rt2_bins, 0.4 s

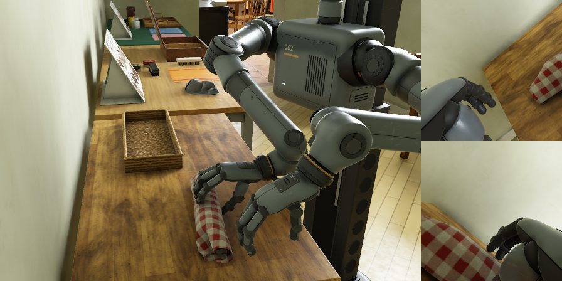R 534 133 50, 55 -22 -80, 75 -29 60, 55, tips 17 10 123, 27 82 125, 6 81 125, -16 82 121. L 570 376 122, 1 0 -100, -92 39 -1, 74, tips 17 -1 124, 28 -92 125, 6 -92 125, -17 -92 121. Base. Camera 1006 827 578, -51 -76 -40, -83 55 1

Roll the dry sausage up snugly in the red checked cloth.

0 131 127 125 132 136 128 163 128 128 128 128 127 127 128 127 128 128 124 128 128 128 128 128 128 128 58 128 128 128 128 128 128 128 128 128 128 128 128 128 128 128
